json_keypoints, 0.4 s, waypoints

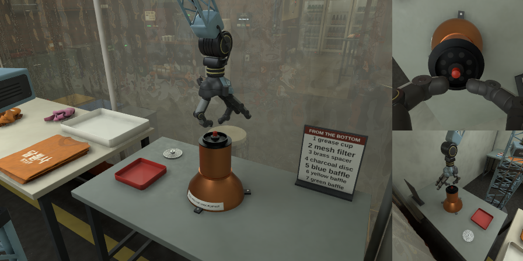R 490 -540 300, 0 1 -100, 69 -72 0, 24, tips 0 -25 158, 30 125 157, 0 23 160, -30 125 157. Camera -402 -689 693, 88 22 -42, 22 -97 -3
{"arm": {"points": [489.9, -540.3, 420.2, 474.8, -523.7, 300.3, 505.4, -555.5, 300.2], "thumb": [0.0, -24.8, 158.0], "index": [30.3, 124.7, 156.7], "middle": [0.0, 22.6, 160.0], "ring": [-30.3, 124.7, 156.7]}}

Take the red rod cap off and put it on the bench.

{"arm": {"points": [485.3, -538.1, 380.4, 470.6, -521.8, 260.4, 501.0, -553.5, 260.4], "thumb": [0.0, -25.4, 157.9], "index": [30.3, 124.7, 156.6], "middle": [0.0, 22.5, 160.0], "ring": [-30.3, 124.7, 156.6]}}
